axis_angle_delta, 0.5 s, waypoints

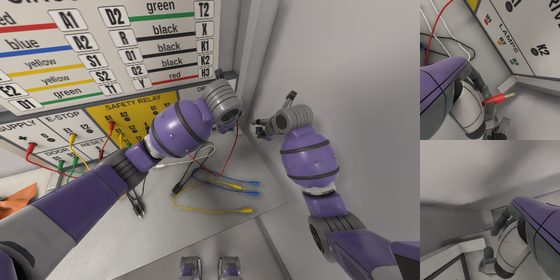R 548 -183 932, 65 58 -49, -1 -64 -77, 11, tips 17 29 107, 17 65 107, 7 43 74, -10 40 66. L 508 -101 1012, 51 -73 -46, -13 -59 79, 0, tips 17 -35 106, 19 -56 108, 6 -45 63, -10 -43 55. Base. Head 0 52. Camera 137 0 1363, 62 0 -79, 0 -100 0

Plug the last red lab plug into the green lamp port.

right position: 0.0 0.0 0.0; rotation: 0.49 -0.78 0.38 0.1; gripper: 1.1; thumb: 0.0 -0.1 0.0; index: 0.0 0.1 0.0; middle: 0.0 0.0 0.0; ring: 0.0 0.0 0.0
left position: 3.2 -0.2 -10.2; rotation: -0.72 0.14 0.68 27.4; gripper: 0.0; thumb: 0.3 -1.9 -1.2; index: 0.4 1.8 -1.2; middle: 0.0 0.0 0.0; ring: 0.0 0.1 0.1
base: 0.0 0.0 0.0
